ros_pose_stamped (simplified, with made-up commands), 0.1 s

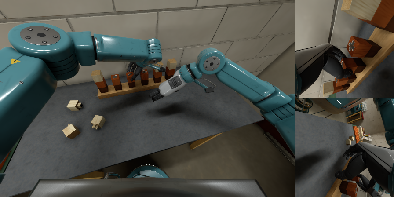R 453 -60 111, 40 24 -88, -50 87 1, 59, tips 15 10 124, 21 84 125, 4 84 125. L 598 90 101, -12 48 -87, -97 -26 0, 34, tips 15 -22 124, 21 -71 125, 4 -71 125. Base. Camera 165 0 459, 61 0 -79, 0 -100 0
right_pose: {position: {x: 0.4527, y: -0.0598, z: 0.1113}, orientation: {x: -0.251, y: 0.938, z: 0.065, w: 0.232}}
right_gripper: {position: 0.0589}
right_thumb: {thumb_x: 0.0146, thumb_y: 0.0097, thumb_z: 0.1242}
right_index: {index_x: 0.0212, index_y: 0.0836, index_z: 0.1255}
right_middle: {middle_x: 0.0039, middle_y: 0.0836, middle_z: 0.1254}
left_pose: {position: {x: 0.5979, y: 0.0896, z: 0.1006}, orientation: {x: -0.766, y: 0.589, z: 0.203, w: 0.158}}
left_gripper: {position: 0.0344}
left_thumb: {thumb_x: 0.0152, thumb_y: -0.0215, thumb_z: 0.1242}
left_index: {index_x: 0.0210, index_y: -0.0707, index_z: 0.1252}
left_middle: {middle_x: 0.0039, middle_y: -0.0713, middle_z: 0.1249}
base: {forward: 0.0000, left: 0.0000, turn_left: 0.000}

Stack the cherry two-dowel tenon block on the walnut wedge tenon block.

right_pose: {position: {x: 0.4528, y: -0.0600, z: 0.1116}, orientation: {x: -0.251, y: 0.938, z: 0.065, w: 0.231}}
right_thumb: {thumb_x: 0.0147, thumb_y: 0.0094, thumb_z: 0.1242}
right_index: {index_x: 0.0212, index_y: 0.0838, index_z: 0.1255}
right_middle: {middle_x: 0.0039, middle_y: 0.0838, middle_z: 0.1255}
left_pose: {position: {x: 0.5974, y: 0.0897, z: 0.0988}, orientation: {x: -0.766, y: 0.589, z: 0.204, w: 0.158}}
left_gripper: {position: 0.0348}
left_thumb: {thumb_x: 0.0152, thumb_y: -0.0205, thumb_z: 0.1242}
left_index: {index_x: 0.0209, index_y: -0.0718, index_z: 0.1253}
left_middle: {middle_x: 0.0041, middle_y: -0.0721, middle_z: 0.1250}
base: {forward: 0.0000, left: 0.0001, turn_left: 0.000}
